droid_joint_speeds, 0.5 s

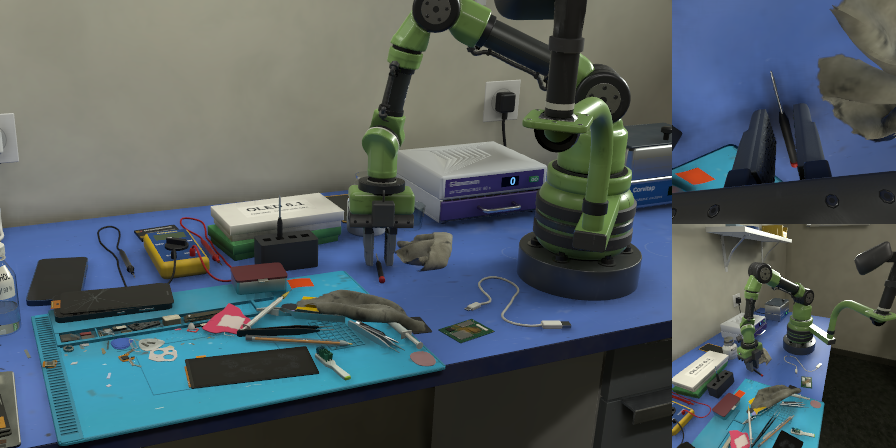R joints -15 59 109 14 15 -120, 284 91 19, -2 7 -100, -91 -42 -1, 19. Camera -123 1282 529, 35 -87 -34, -92 -38 2

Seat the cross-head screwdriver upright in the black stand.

[0.00, 0.02, -0.01, 0.01, -0.01, 0.00, 0.80]
